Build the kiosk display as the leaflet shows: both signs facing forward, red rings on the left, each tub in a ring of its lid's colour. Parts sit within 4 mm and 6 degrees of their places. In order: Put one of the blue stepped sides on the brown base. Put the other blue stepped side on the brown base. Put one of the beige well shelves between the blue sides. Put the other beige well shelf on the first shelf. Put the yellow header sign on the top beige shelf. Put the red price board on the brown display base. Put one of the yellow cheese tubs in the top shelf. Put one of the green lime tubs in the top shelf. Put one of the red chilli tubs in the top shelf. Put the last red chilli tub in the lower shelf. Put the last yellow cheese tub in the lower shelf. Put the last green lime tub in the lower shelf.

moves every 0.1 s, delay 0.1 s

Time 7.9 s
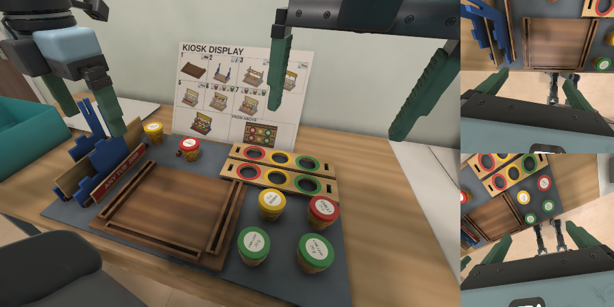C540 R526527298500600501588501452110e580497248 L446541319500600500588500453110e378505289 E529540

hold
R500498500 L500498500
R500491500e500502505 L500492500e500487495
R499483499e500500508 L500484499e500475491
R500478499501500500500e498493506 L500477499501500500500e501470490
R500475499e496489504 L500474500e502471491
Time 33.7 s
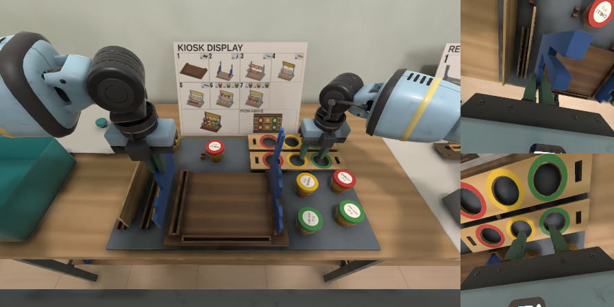C550 R560617348500600500600500501046e611548291 L462593316499600500600501502007e390536288 E500550

L501503500
hold
hold
hold
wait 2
R501505501 L506502499501500500500
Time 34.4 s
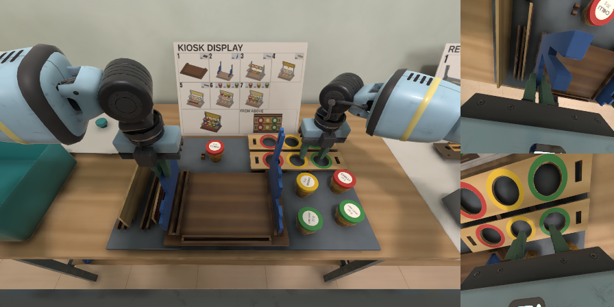C550 R560617348500600500600500501046e611548291 L462595316500600501600500502007e391537288 E500550

R501511502 L511503498502500500500
R501514502 L512503497502500500500
R500513501501500501500 L508502498502500500500e505496503
R500512500 L504502499
R500510499500500500500 L501502500
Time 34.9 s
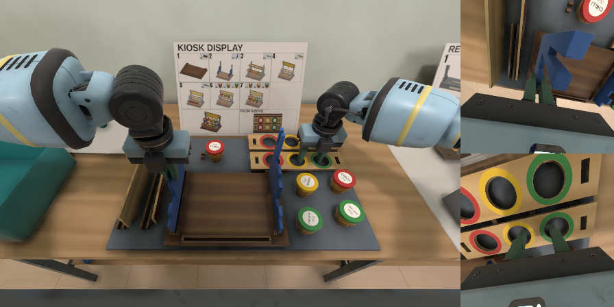C550 R560624348499600501600501501046e611551291 L467597315499600504600501502007e394536290 E500550

R500506500 L500503500
R500503500500500500460 L500504500
R500501500500500500460 L500505501
R500501500500500500460 L500506501499500500500
R500500500500500500470 L500507501498500500500
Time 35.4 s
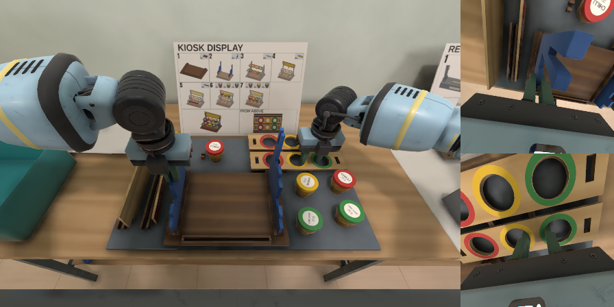C550 R560626348499600501600501501027e610552291 L467599315499600503600501502007e394538290 E500550

L500507501498500500500
L500505501
L500504501499500500500
hold
hold
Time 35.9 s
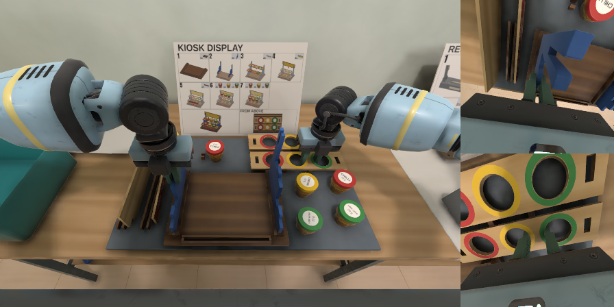C550 R560626348499600501600501501026e610552291 L467601316500600500600500502007e395539291 E500550

hold
L500501500500500500515
hold
hold
hold
R500495500 L500493500
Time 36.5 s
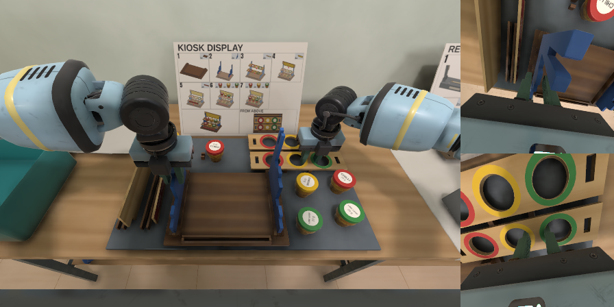C550 R560626348499600501600501501026e610552291 L467602316500600500600500502022e395539291 E500550

R500485500 L500481500
R500471500 L500474500500503500500
R500458500e505478498 L499473500500509500500
R500451499e504474499 L498476502500514500500
R501448499 L497480503500518500500
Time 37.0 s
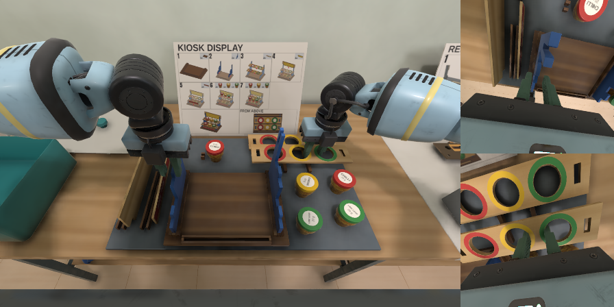C550 R560611348499600501600501501026e612543290 L467591316500600500600500493022e394534290 E500550

R501448499 L495484504500519500500
R500446500 L493485506500519500500e496491496
R500447500 L491488507500519500500
R500447500 L489491509500519500500
R499451499 L488495510500519500500
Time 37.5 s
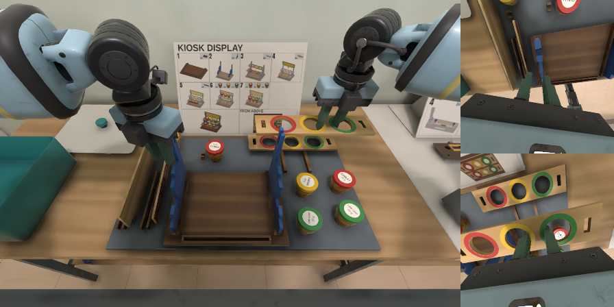C550 R561583348499600501600501501026e612531290 L463583319500600501591500458022e392531288 E500550

R497455498 L487496511500518500500
R492464492 L486498511500519500500
R483474484 L486500510500519500500
R473486477e497489499 L486502510500519500500
R466497470e496492501 L486503511500519500500
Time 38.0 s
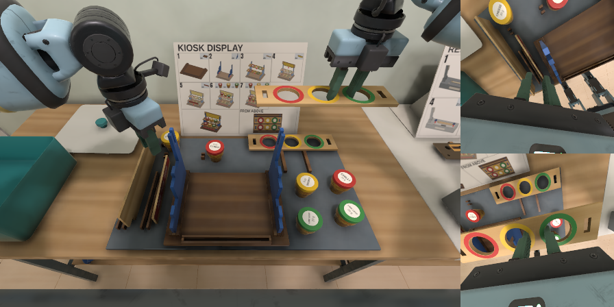C550 R555563343499600501600501501026e610523289 L456581324500600500571500429022e388533286 E500550

R462505467500500500500 L487503511500519500500
R461510466 L487504510500519501500
R461511466 L487504511500519501500e496500497
R462512466 L487505511500519500500
R461512466 L487504510500519500500
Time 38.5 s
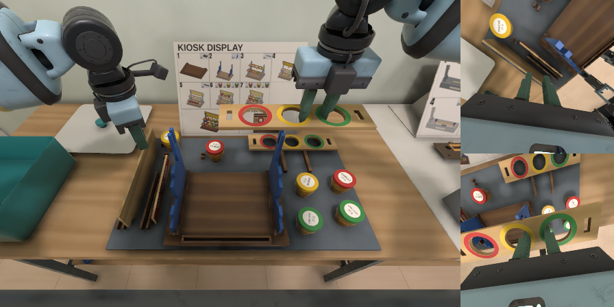C550 R535566324500600501600500501026e604522292 L449583330500600500541500409022e386534284 E500550

R461513466e479496510 L487505510500519500500
R462514467e475497511 L487505510501519500500
R463516468e475500511 L487506510501519500500
R465522470 L487507510500518500500
R470527474 L488506510500518500500
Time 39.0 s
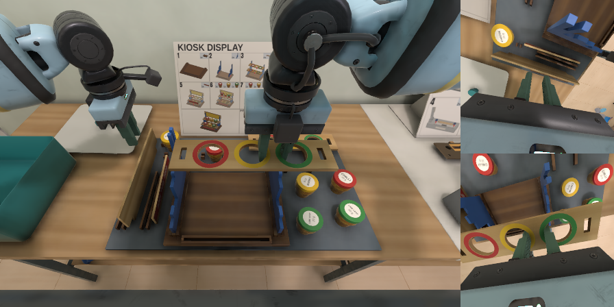C550 R515574306500600500600500501026e591521298 L441586335500600500506500400022e384536283 E500550

R479536482 L491508507500516500500
R489542491501499501500 L494507504500511500500
R496546497 L497504503500507501500
R499548499500500500500
R500542500e496521503
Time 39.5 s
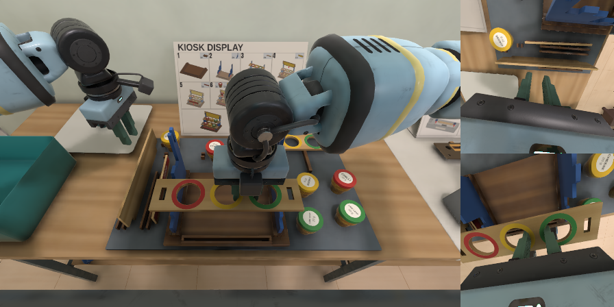C550 R507596299499600501600501502026e584534302 L438589338500600500484500401022e384538283 E500550

R500531501e498514501
R499518501
R500508500
hold
hold
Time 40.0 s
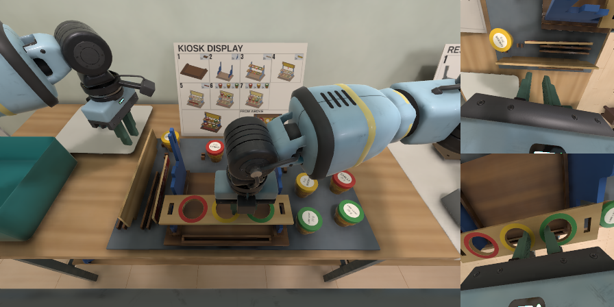C550 R507609299500600501600500501026e583539303 L438590339499600500484500401022e384538283 E500550

hold
hold
R500502502
R500506504499500501500
R500507503
R500505502
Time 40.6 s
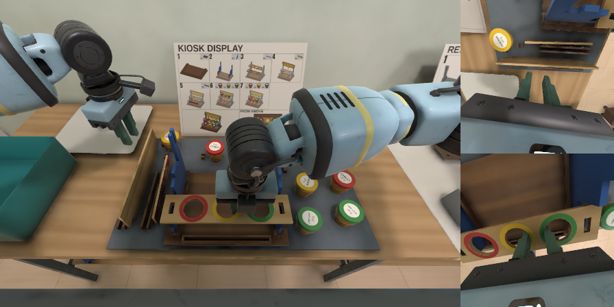C550 R507611300499600500600501501026e584540303 L438590339499600500484500401022e384538283 E500550

R500504500
R499504499
R500506499
R500507500
R500507500
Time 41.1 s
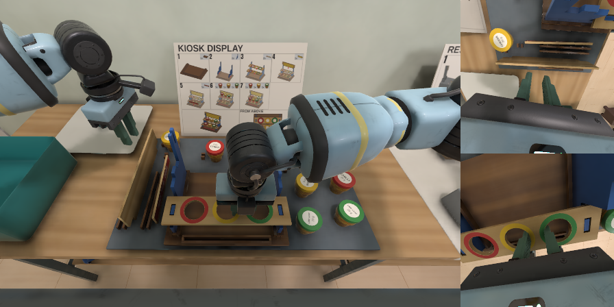C550 R507614300499600500600501501026e583542303 L438590339499600500484500401022e384538283 E500550

R500506500
hold
hold
hold
R500501500500500500515
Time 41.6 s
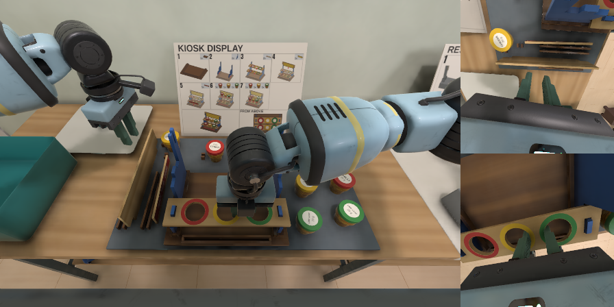C550 R507615300499600500600501501026e583543303 L438590339499600500484500401022e384538283 E500550

hold
hold
hold
R500498500
R500487500
R500473501
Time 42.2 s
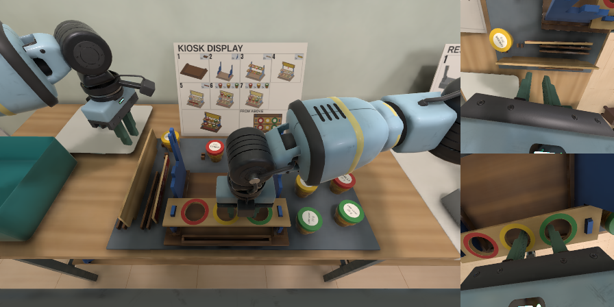C550 R507615300499600500600501501041e583542303 L438590339499600500484500401022e384538283 E500550

R503460504
R506452507500500500504
R512450514e514470493
R517453520
R522459527
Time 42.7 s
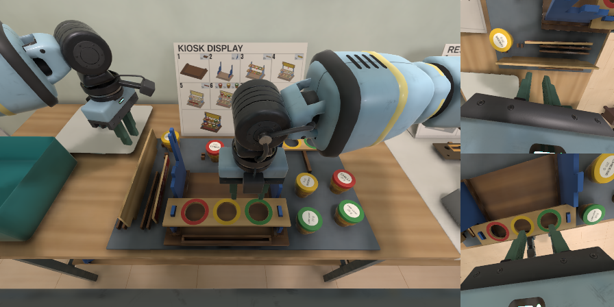C550 R511591305499600500600501501045e590528300 L438590339499600500484500401022e384538283 E500550

R527465532 L500500500
R530472536
R531477538
R533483540
R534486541
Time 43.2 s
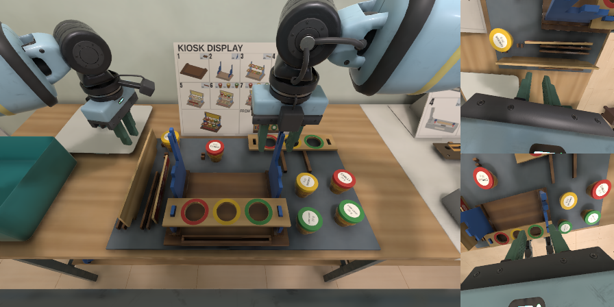C550 R525575324499600500600501501045e599525296 L438590338499600500484500401022e384538283 E500550

R534491542
R534495542e504500498
R534502542e502501499
R534508542
R532518540
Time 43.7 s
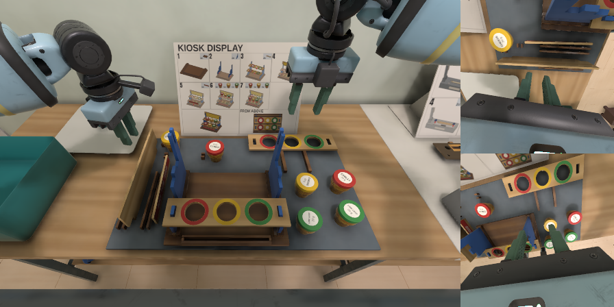C550 R544572347499600500600501501045e601526295 L438590338499600500484500401022e384538283 E500550

R528528536
R524538531
R519545525
R513550519
R509553514
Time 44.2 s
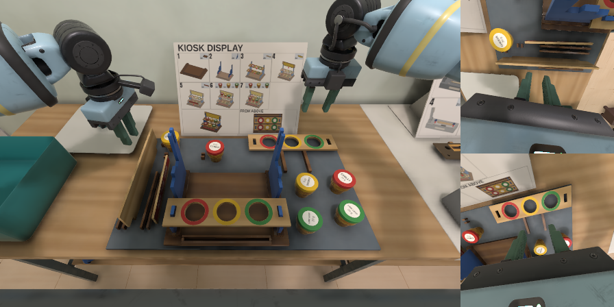C550 R557590364499600500600501501045e598537298 L438590338499600500484500401022e384538283 E500550

R506554509
R503552506
R500541503
R500527501
R500513500
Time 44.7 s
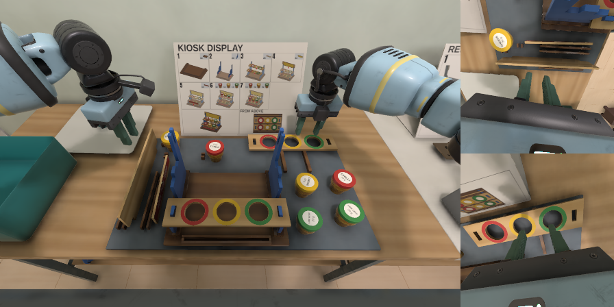C550 R560615368499600501600501501045e595549299 L438590338499600500484500401022e384538283 E500550

hold
hold
hold
hold
R500505501
R500511501
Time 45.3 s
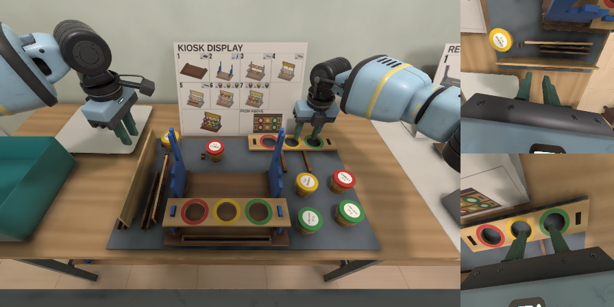C550 R560618368499600501600501501045e594550299 L438590338499600500484500401022e384538283 E500550

R499515501
R500514501
R500512500
R500510500
R500507500
